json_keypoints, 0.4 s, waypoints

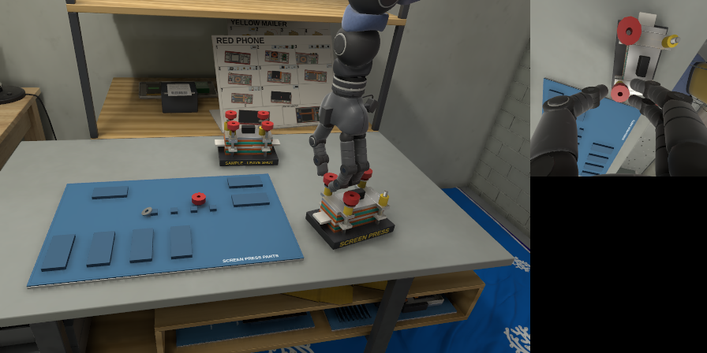R 615 -246 121, 0 0 -100, -99 13 0, 35, tips 0 -29 176, 15 28 178, -15 28 178. Base. Camera 170 295 522, 66 -54 -52, -60 -80 7
{"arm": {"points": [615.0, -245.9, 241.5, 642.5, -249.6, 121.5, 588.1, -242.6, 121.4], "thumb": [0.0, -29.2, 176.3], "index": [15.2, 28.1, 177.6], "middle": [-15.2, 28.3, 177.9]}, "base": [0.0, 0.0, 0.000]}

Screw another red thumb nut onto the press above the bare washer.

{"arm": {"points": [614.3, -243.5, 241.5, 636.0, -226.0, 121.6, 593.8, -260.5, 121.3], "thumb": [0.0, -28.4, 176.2], "index": [15.2, 27.9, 177.6], "middle": [-15.2, 28.6, 177.8]}, "base": [0.4, 0.2, 0.000]}
